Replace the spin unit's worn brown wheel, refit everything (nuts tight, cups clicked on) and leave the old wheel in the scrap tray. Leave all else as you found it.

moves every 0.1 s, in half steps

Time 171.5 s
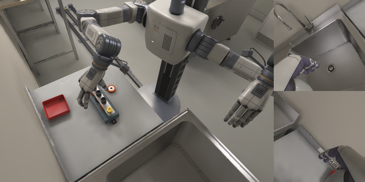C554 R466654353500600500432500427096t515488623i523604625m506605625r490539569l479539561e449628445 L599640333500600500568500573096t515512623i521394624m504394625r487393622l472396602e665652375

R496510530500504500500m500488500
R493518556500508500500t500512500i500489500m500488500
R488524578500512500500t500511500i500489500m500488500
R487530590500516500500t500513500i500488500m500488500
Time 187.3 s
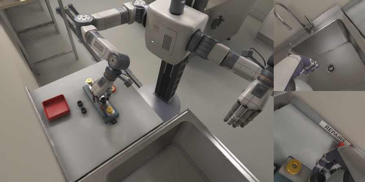C554 R470683367500600500418500443022t515525624i524562625m506562626r490540566l479539560e443639450 L599640333500600500568500573096t515512623i521394624m504394625r487393622l472396602e665652375

Rt502517496i498491498m500494497r500500498l500500498
Rt503526492i498487496m500489495r500500497
Rt502523493m500490495l501500497
Rt502520494i498489496m500491496r500500497
Rm499491496r500500497l501501497
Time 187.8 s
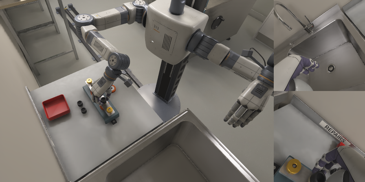C554 R470683367500600500418500443018t515528624i524561625m507561625r490540563l479539557e443639450 L599640333500600500568500573096t515512623i521394624m504394625r487393622l472396602e665652375

R503498500
R502492501r500500497l500500498
R502488501l500500498
R502482501t503523492i498487495m500489495r500501497l500500498
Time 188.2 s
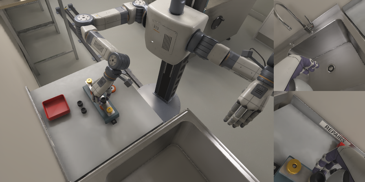C554 R470683367500600500418500443018t514528624i524561625m506561625r491540559l479539554e443639450 L599640333500600500568500573096t515512623i521394624m504394625r487393622l472396602e665652375

R502476501t503526491i497485495m500488495l500501498
R502472501t504529489i497484494m500487494r499501498
R500482500t503524491i498486495m499490495r499501498l500501499
R495482496l500501499
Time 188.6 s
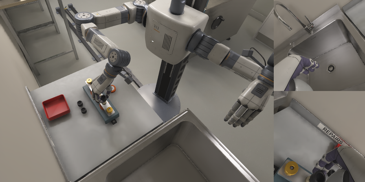C554 R470678367500600500418500443017t515528624i524561625m506560625r490541557l479541552e443636450 L599640333500600500568500573096t515512623i521394624m504394625r487393622l472396602e665652375

R489480491t503525491r500501499
R472488480i497485494m500489495r500502499l500501499
R453504469
R436530458t503527490i496485494r500501500
